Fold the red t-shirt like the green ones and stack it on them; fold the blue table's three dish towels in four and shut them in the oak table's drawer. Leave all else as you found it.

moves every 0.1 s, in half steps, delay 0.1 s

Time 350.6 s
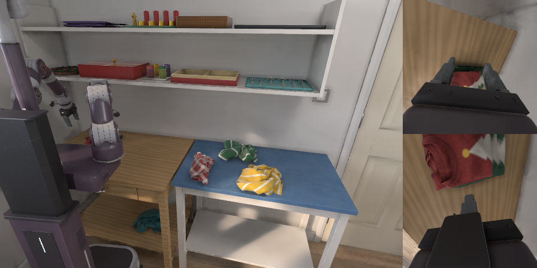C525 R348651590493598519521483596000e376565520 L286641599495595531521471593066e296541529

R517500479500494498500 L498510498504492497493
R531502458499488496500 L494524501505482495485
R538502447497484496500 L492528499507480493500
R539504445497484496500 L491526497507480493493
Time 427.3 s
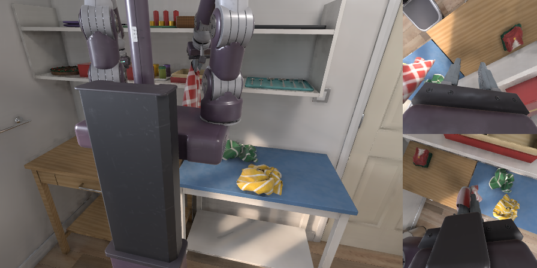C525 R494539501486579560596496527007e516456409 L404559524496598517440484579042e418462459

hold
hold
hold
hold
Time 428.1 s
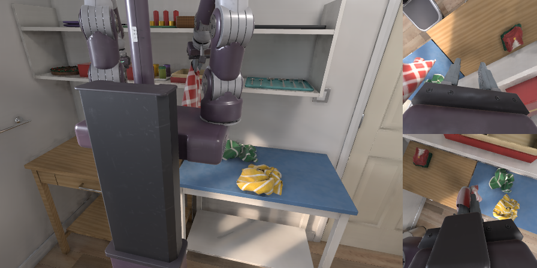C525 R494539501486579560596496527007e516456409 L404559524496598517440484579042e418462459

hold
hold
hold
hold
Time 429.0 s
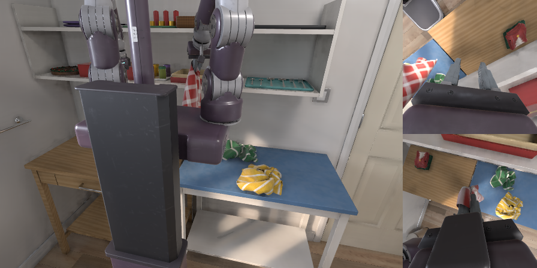C525 R494538501486579560598502521007e516456409 L405561523500598517443486581045e417462460

R499498498496522514500 L516524491500514487500e493510511
R499500498494522514500 L516524491500516487500e492510513
R501500497495522516500 L518524490498516488500e490512514
R502498499497522516500 L517524493500514487500e490512514
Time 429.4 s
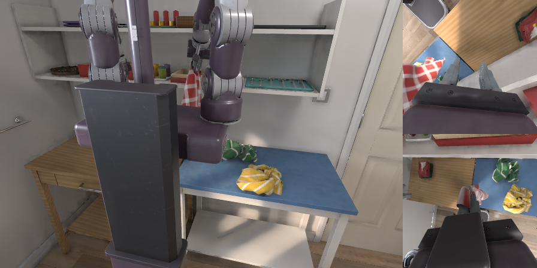C525 R494539501487580559599512505007e516456410 L409567521511598517452490587045e416464462

R502498499496520514500 L518524492500514487500e490512516
R501498497496520514500e499496503 L518524490501514489503e491510518
R501498497496522514500 L516524491501514489500
R501498497494522514500 L516524491500514487500
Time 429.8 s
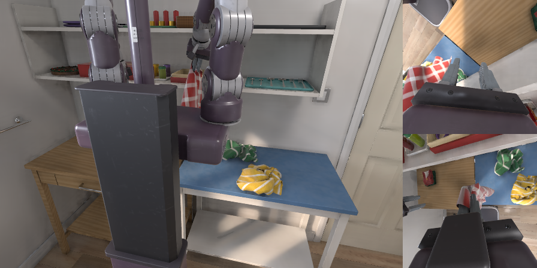C525 R494538502488581558597522490007e516456410 L412571520520597515460494591047e414467466

R499500498495520516500 L516524491500514487500
R500500500497520516500 L516524491500514487500
R502498499496522514500 L518524490500514487500
R501498497496522514500 L518524490500514487503
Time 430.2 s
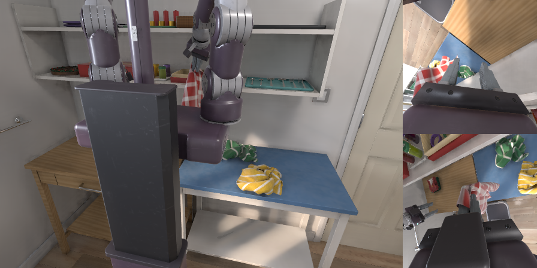C525 R494539502488581557590533472007e516456411 L415578518531594512471498596048e411471470

R501498497496522514500 L516524491501514489500
R501498497494520514500 L516524491501514489500
R501498497495520516500 L518524490500514487500
R501498497497522516500 L516524491500514487500
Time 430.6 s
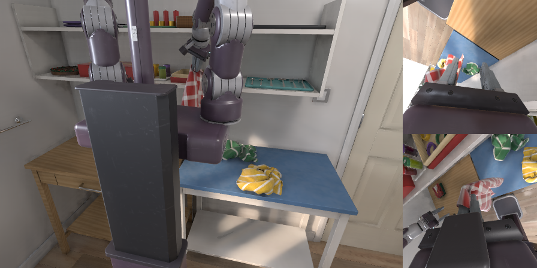C525 R494538502489583555581540457007e515456411 L419583517540591508481500598051e409475475

R501498497496522514500 L516524491500514487500
R499498498496520514500 L516524491501514489503
R500498500494520514500 L516524491501514489500
R501498497494522514500 L516524491500514487500
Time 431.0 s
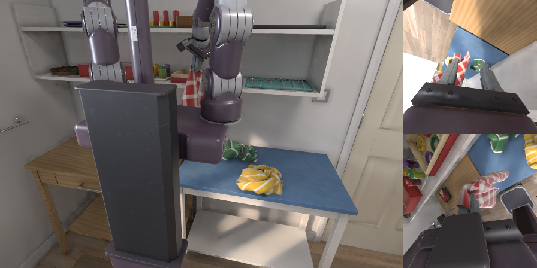C525 R494538502489583555570546445006e515456411 L422588515548588504491501600051e406481480

R501498497497522516500 L516524491500514487500
R501498497497522516500 L518524490501514489500
R501498497496520514500 L518524490501514489500
R501498497496520514500 L517524488500514487503
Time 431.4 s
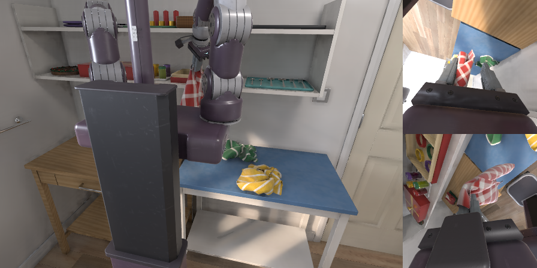C525 R494538502488584553552551431006e515455412 L426595514556583497503501600054e404487485

R501498497494522514500 L515524489500514487500
R501498497496520514500 L514522491501512489500
R501500497499512509500 L511514495500508494500
hold
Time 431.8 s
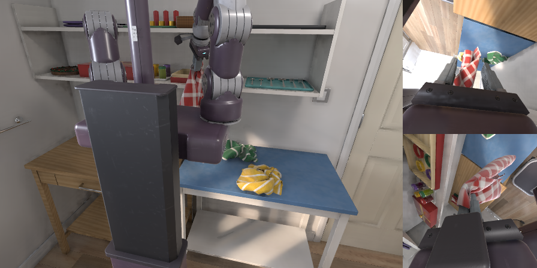C525 R494538502488585552535553423006e515455412 L429600512563577491514500599057e403494489

hold
hold
hold
R501498497
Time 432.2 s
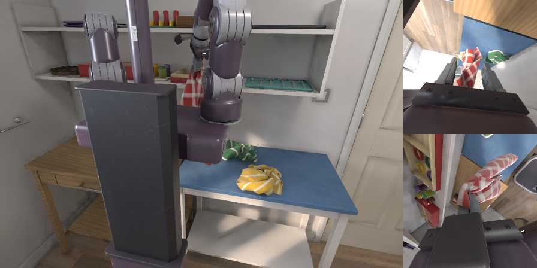C525 R494538502487584552533553422006e515455412 L430601512563577490515500599057e403495490

hold
hold
hold
hold
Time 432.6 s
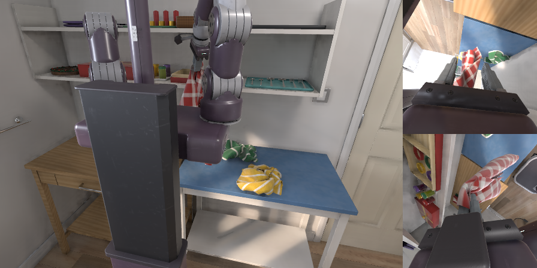C525 R494538502487584552533553422006e515455412 L429601512563577490515500599057e403495490

hold
hold
hold
hold
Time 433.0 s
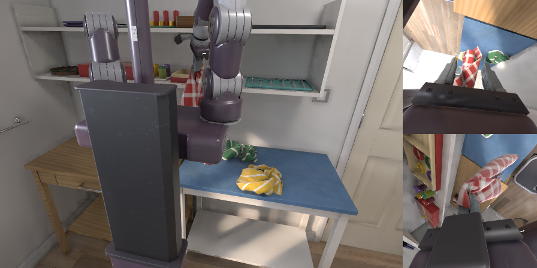C525 R494538502487584552533553422006e515455412 L429601512563577490515500599057e403495490

hold
hold
hold
hold
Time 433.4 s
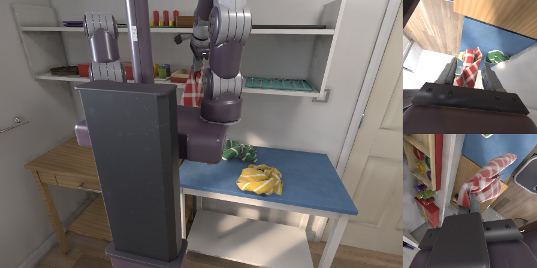C525 R494538502487584552533553422006e515455412 L429601512563577490515500599057e403495490

hold
hold
hold
hold
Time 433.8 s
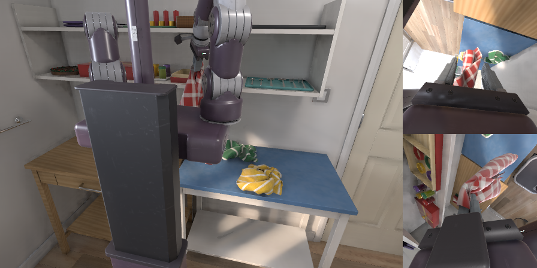C525 R494538502487584552533553422006e515455412 L429601512563577490515500599057e403495490

hold
hold
hold
hold
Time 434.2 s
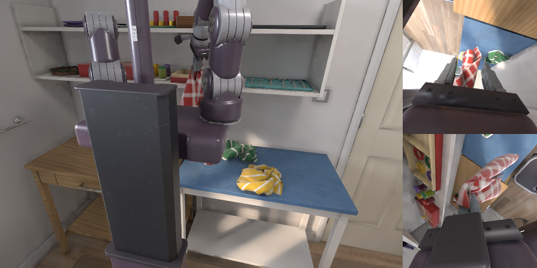C525 R494538502487584552533553422006e515455412 L429601512563577490515500599057e403495490

hold
hold
hold
hold
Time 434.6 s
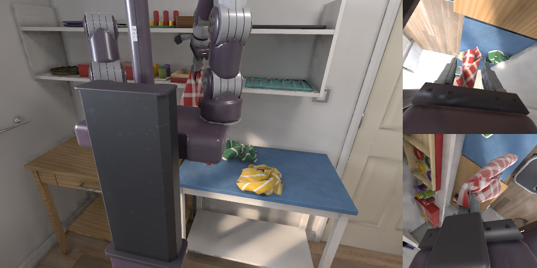C525 R494538502487584552533553422006e515455412 L429601512563577490515500599057e403495490

hold
hold
hold
hold
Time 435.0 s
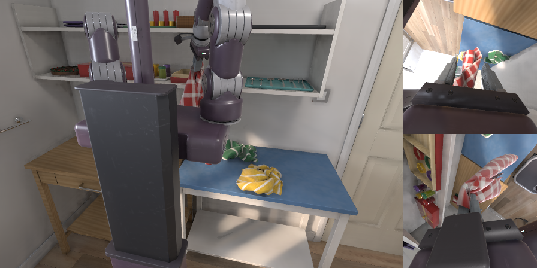C525 R494538502487584552533553422006e515455412 L429601512563577490515500599057e403495490

hold
hold
hold
hold
B500501500
